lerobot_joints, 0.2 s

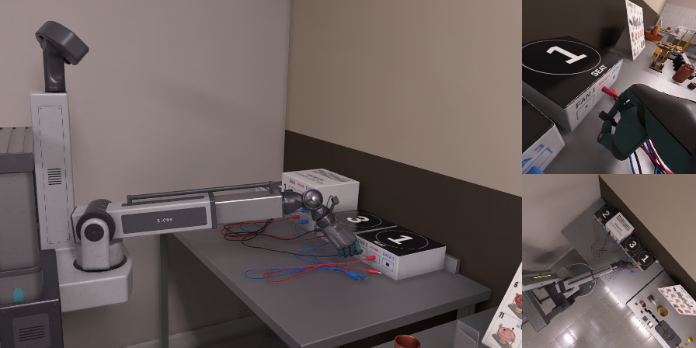R joints 14 95 196 -23 -61 75, 821 -240 31, 39 15 -91, 25 -97 -5, 0, tips 19 36 104, 19 59 104, 7 32 69, -8 29 64, -17 31 56. Torso joints 452. Base. Camera -96 -1541 683, 40 89 -24, 92 -40 3
{"j1.pos": 14.2, "j2.pos": 95.2, "j3.pos": 195.8, "j4.pos": -22.7, "j5.pos": -60.6, "j6.pos": 74.9, "grip.pos": 0, "thumb_x.pos": 19.4, "thumb_y.pos": 35.7, "thumb_z.pos": 104.0, "index_x.pos": 18.7, "index_y.pos": 59.2, "index_z.pos": 103.9, "middle_x.pos": 6.8, "middle_y.pos": 32.2, "middle_z.pos": 69.1, "ring_x.pos": -7.9, "ring_y.pos": 28.7, "ring_z.pos": 63.7, "little_x.pos": -17.2, "little_y.pos": 31.4, "little_z.pos": 56.0, "t1.pos": 451.6, "forward.pos": 0.0, "left.pos": 0.0, "turn_left.pos": 0.0}

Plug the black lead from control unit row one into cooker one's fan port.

{"j1.pos": 15.1, "j2.pos": 95.1, "j3.pos": 202.7, "j4.pos": -18.3, "j5.pos": -58.3, "j6.pos": 68.4, "grip.pos": 0, "thumb_x.pos": 20.3, "thumb_y.pos": 42.0, "thumb_z.pos": 100.4, "index_x.pos": 20.3, "index_y.pos": 52.7, "index_z.pos": 100.6, "middle_x.pos": 6.8, "middle_y.pos": 32.2, "middle_z.pos": 69.0, "ring_x.pos": -8.5, "ring_y.pos": 29.0, "ring_z.pos": 62.6, "little_x.pos": -16.6, "little_y.pos": 31.1, "little_z.pos": 57.2, "t1.pos": 451.6, "forward.pos": 0.0, "left.pos": 0.0, "turn_left.pos": 0.0}
